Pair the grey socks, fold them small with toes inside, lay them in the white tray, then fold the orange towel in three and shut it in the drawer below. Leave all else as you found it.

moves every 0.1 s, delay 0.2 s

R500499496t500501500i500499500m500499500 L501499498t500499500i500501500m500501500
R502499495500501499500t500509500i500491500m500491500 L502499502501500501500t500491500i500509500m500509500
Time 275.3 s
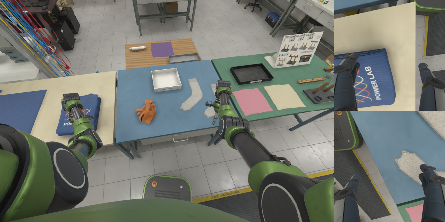C560 R585707368501600503510497599126t500425646i512574647m488574647e569625299 L362706344500600500490500400126t500575645i512426647m488426647e413635289

R504498498502503497500t500512500i500488500m500488500 L505499508502499504500t500488500i500512500m500512500
R508497500505507494500t500511500i500489500m500489500 L511499518505497507500t500489500i500511500m500511500
R513496503506512491500t500510499i500490499m500490499 L518498529508495511500t500489500i500511500m500511500
R518495505508517489500t500511500i500489500m500489500 L526496540512493514500t500489500i500511500m500511500
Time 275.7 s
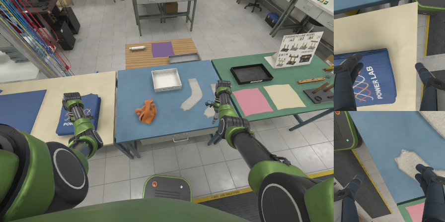C560 R586707369504600504513496599109t500436646i512562647m488562647e569625299 L363706347496600502491502400109t500564646i512437647m488437647e415636289

R523494508510521487500t500511500i500489500m500489500 L533494548514491516500t500489500i500511500m500511500
R525493508511524486500t500512500i500488500m500488500 L540492550517490517500t500489500i500511500m500511500
R525491507511525486500t500511500i500489500m500489500 L544489550518489516500t500489500i500511500m500511500
R524490505510526486500t500511500i500489500m500489500 L548488546519488514500t500489500i500511500m500511500
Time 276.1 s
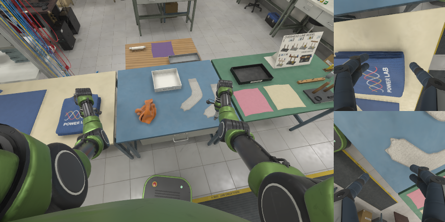C560 R594705373520597511534482592083t500449646i512549647m488549647e570627297 L373704363478596516500516401084t500551646i512450647m488450647e423638291

R523489503510526487500t500511500i500488500m500488500 L551486543520487512500t500489500i500511500m500511500
R521488502511526488500t500512500i500488500m500488500 L554485538521487510500t500489500i500512500m500512500
R520488500511527489500t500512500i500488500m500488500 L557484534521487508500t500488500i500512500m500512500
R519487498511527490500t500505499i500496499m500496499 L559484528521486505500t500495499i500504499m500504499
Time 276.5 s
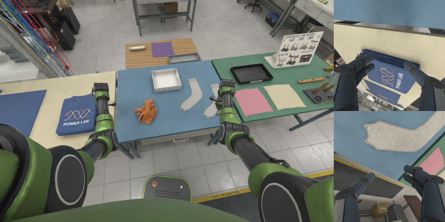C560 R602701375540591513556465575056t500463646i512536647m488536647e570629294 L390700379459585532510539409058t500538646i512463647m488463647e433640291

R518487498511528490500t500516496i500487497m500487497 L561483523521485503500t500484496i500512498m500512498
R516487496511528491500t500506499i500496499m500496499 L563484518520485501500t500495499i500504499m500504499
R514488495511528492500t500513497i500490498m500490498 L565484513520485499500t500486496i500512498m500512498
R512488493511528494500t500494502i500503502m500503502 L566485508519485497500t500505502i500498501m500498501
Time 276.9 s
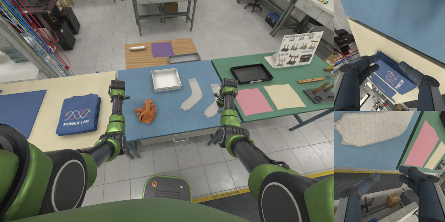C560 R609697375554584509572449547031t500476644i512525645m488525645e570632292 L410694389448573544522561424033t500524644i512474646m488474646e442642288

R511487492511529495500 L567485502519484495500
R509488491511529496500t500492502 L568486497518484493500
R507488491511529496500 L569487492517484492500
R505489491511529497500i500501500m500501500 L570489487515484490500t500501500
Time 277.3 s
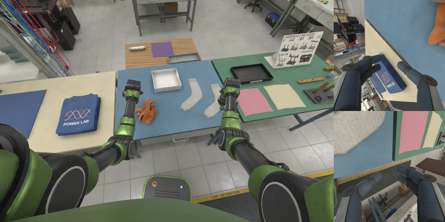C560 R613692373561579499579440513038t500472645i512527647m488527647e570634289 L434688391442565549538575445038t500528645i512473646m488473646e450644284

R504489491511529498500 L570490483514484488500
R502490490511529500500 L570492477513484486500
R500491490511529501500 L570493473511484485500
R498491491511529501500 L570493468509484484500
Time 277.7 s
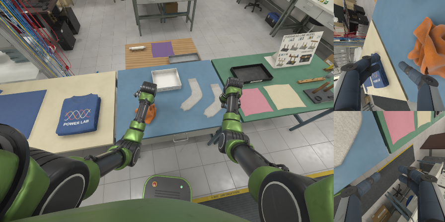C560 R615689370561578487575438478039t500471645i512528647m488528647e570635287 L458684386441564549556576468040t500529646i512472647m488472647e456646279

R496491491511529502500 L570494464508484482500
R494492492512528503500 L569496459506484481500
R493492493512528504500 L569497455504485480500
R491492494512528505500 L567497450502485479500
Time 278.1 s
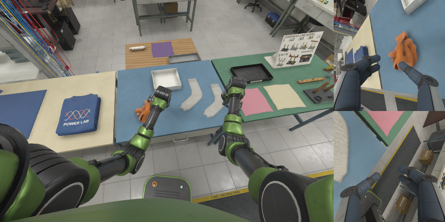C560 R614686367553582478563445445039t500471645i512528647m488528647e570637284 L483682375446571545575565488040t500529646i512472647m488472647e460647273

R490492496512528506500 L567497447500485479500
R489492496512528507500 L566496443497485478500
R488492498512527508500 L565496439495486478500
R487491500512527509500 L563495434493487478500
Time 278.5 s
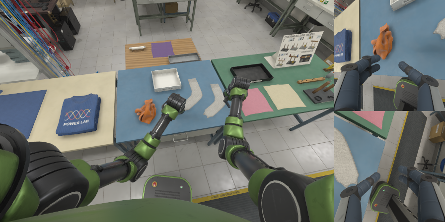C560 R610683366539589475543459420039t500471645i512528647m488528647e570639281 L507681357458583537590544504040t500529646i512472647m488472647e463649267

R486490501513526510500 L561494430491487478500
R486489502513526510500 L558492426489487478500
R485488503513526511500 L556490423487488478500
R485488505512524511500 L550489424485489480500
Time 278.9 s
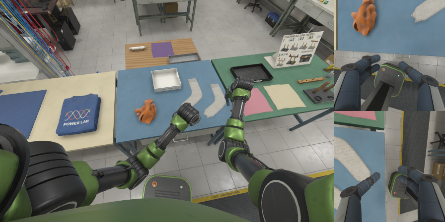C560 R605680367520596480518476405039t500471645i512528647m488528647e570641278 L530679333477594523597520516040t500529646i512472647m488472647e463650261

R486489505511521511500 L543489430485491482500
R489491504509516509500 L532490443487493486500
R492493503507512507500 L522493457490495490500
R494495502504507504500 L512496473493497494500
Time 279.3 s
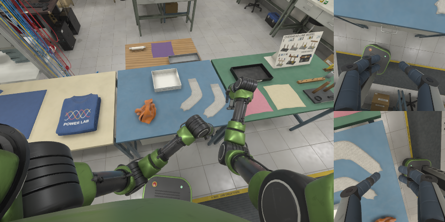C560 R601676370504599490494490401039t500471645i512528647m488528647e569642276 L546675308496600505597502525040t500529646i512472647m488472647e463651256

hold
hold
hold
hold
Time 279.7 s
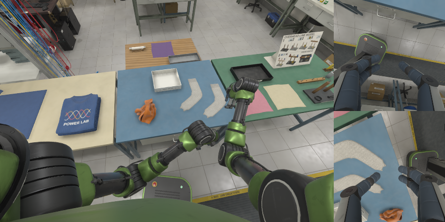C560 R599675371499600493488493401039t500471645i512528647m488528647e569642276 L550674302501600499596499528040t500529646i512472647m488472647e462651255

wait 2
R499500498
R498500497 L498501498
L498501497
R498500497
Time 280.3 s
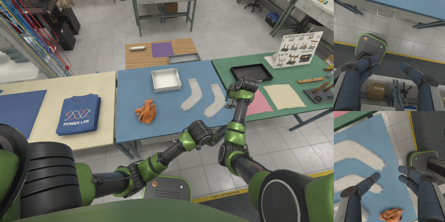C560 R599675370500600493488493401039t500471645i512528647m488528647e569642276 L550674302501600499596499527040t500529646i512472647m488472647e462651255

hold
hold
hold
hold
B504496502
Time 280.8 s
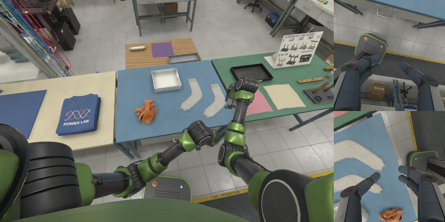C560 R599675370500600493489493401039t500471645i512528647m488528647e569642275 L549674301501600499596499527040t500529646i512472647m488472647e462651254

B512490506
B521483511
B528476514
L503502503 B535470517
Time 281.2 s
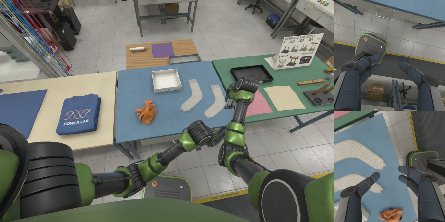C559 R600674371500600493488493401039t500471645i512528647m488528647e571642278 L550674302502600499596499527040t500529646i512472647m488472647e464651257

B541465520
B546462523
B550459525
B552457527
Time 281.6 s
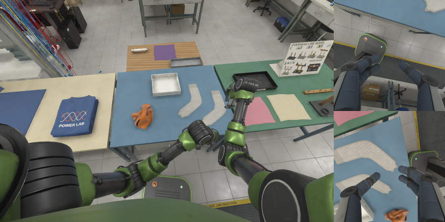C559 R599675371500600493489493401039t500471645i512528647m488528647e569642276 L550674302501600499596499527040t500529646i512472647m488472647e462651255

B554456527
B554456527
B553456526
B549458526
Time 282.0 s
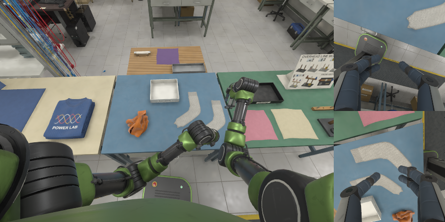C559 R599675371500600493489493401039t500471645i512528647m488528647e570642277 L550674302502600499596499527040t500529646i512472647m488472647e463651256

B545461523
B541466520
B536470517
B529476515
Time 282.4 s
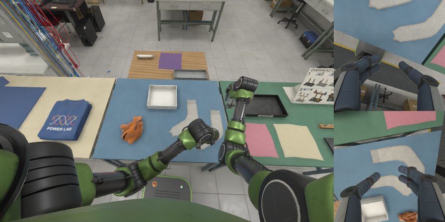C559 R599675374499600493488493401039t500471645i512528647m488528647e568641282 L549674305501600499596499527040t500529646i512472647m488472647e461651260

B521483511
B512490507
hold
hold
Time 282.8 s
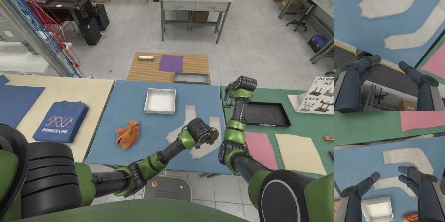C559 R599676373500600493489493401039t500471645i512528647m488528647e569641279 L549674304501600498596499528040t500529646i512472647m488472647e462651257

hold
hold
hold
hold
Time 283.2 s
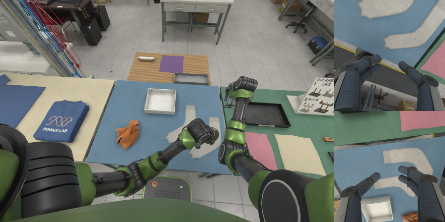C559 R600675375500600493488493401039t500471645i512528647m488528647e570641283 L550674306501600499596499527040t500529646i512472647m488472647e464651261

hold
hold
hold
hold
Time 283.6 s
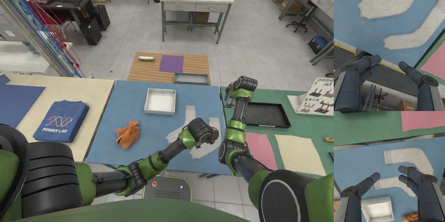C559 R599675374500600493489493401039t500471645i512528647m488528647e570641281 L550674305501600499596499527040t500529646i512472647m488472647e463651259

hold
hold
hold
R499501499 L499501499
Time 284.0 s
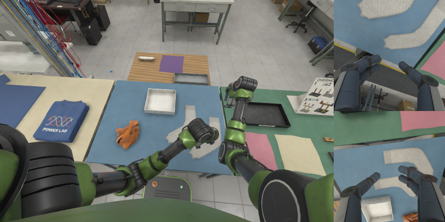C559 R600675374500600493488493401039t500471645i512528647m488528647e570641282 L550674306501600499596499527040t500529646i512472647m488472647e463651260

R499505498e500506501 L499506498e500506500
R499512498e500513501 L498513498e500514500
R499520499e500521501 L498521499e501521501
R499526500e500524501 L499527500e500525500
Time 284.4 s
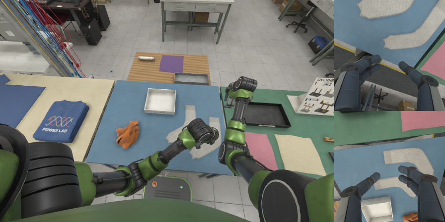C559 R600676374500600493489493401039t500471645i512528647m488528647e570641282 L550675305501600499596499527040t500529646i512472647m488472647e463651260

R499531500e500526500 L499531500e499526500
R499529499e500526500 L499529499e499526500
R498527498e500526500 L499526498e500526500
R498524498e500525501 L499524498e501526501
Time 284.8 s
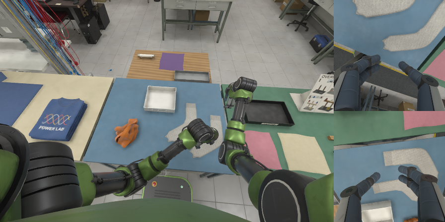C559 R600677374500600493488493401039t500471645i512528647m488528647e570641281 L550676305501600499596499527040t500529646i512472647m488472647e463651259

R499524499e500525501 L499525499e501526501
R499524499e500525501 L499525499e501526501
R499525500e500525501 L499525500e501526501
R499524499e500525501 L499524499e501526501
